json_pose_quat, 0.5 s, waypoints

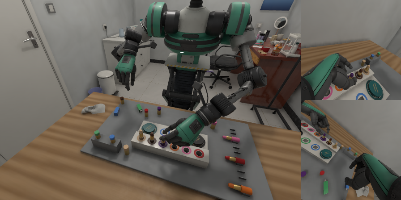R 428 -219 972, 0 0 -100, 100 1 0, 18, tips 15 24 124, 15 70 125, 6 43 75, -10 40 66, -21 39 59. L 592 -6 893, -12 -70 -70, -98 20 -4, 18, tips 15 -24 124, 15 -70 126, 6 -43 71, -10 -39 64, -21 -39 59. Base. Camera 928 51 1292, -77 -26 -59, -32 95 0
{"right": {"position": [0.428, -0.219, 0.972], "rotation": [0.000, -0.704, -0.710, 0.001], "gripper": 0.018, "thumb": [0.015, 0.024, 0.124], "index": [0.015, 0.070, 0.125], "middle": [0.006, 0.043, 0.075], "ring": [-0.010, 0.040, 0.066], "little": [-0.021, 0.039, 0.059]}, "left": {"position": [0.592, -0.006, 0.893], "rotation": [0.288, 0.577, -0.719, 0.259], "gripper": 0.018, "thumb": [0.015, -0.024, 0.124], "index": [0.015, -0.070, 0.126], "middle": [0.006, -0.043, 0.071], "ring": [-0.010, -0.039, 0.064], "little": [-0.021, -0.039, 0.059]}, "base": [0.000, 0.000, 0.000]}

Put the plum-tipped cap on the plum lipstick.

{"right": {"ring": [-0.010, 0.040, 0.067]}, "left": {"position": [0.532, -0.029, 0.922], "rotation": [0.175, 0.556, -0.797, 0.155], "index": [0.015, -0.069, 0.126], "middle": [0.006, -0.043, 0.073], "ring": [-0.010, -0.040, 0.066], "little": [-0.021, -0.039, 0.060]}}
